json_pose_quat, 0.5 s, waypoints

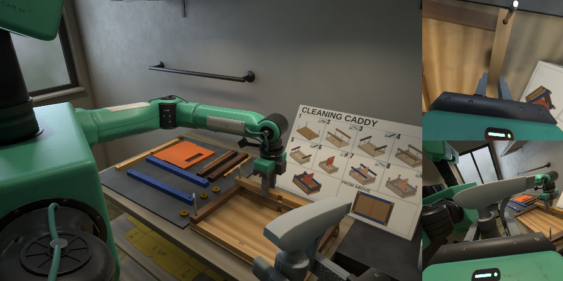R 311 -321 313, -12 99 -1, 98 12 -17, 51. L 626 83 68, -2 2 -100, 94 33 -2, 23. Base. Camera 126 -512 585, 42 81 -41, 87 -48 -5
{"right": {"position": [0.311, -0.321, 0.313], "rotation": [0.564, -0.514, -0.489, -0.422], "gripper": 0.051}, "left": {"position": [0.626, 0.083, 0.068], "rotation": [0.014, -0.577, -0.816, 0.000], "gripper": 0.023}, "base": [0.000, 0.000, 0.000]}

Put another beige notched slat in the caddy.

{"right": {"position": [0.310, -0.321, 0.314], "gripper": 0.046}, "left": {"position": [0.626, 0.083, 0.067], "rotation": [0.010, -0.577, -0.817, -0.001], "gripper": 0.038}}
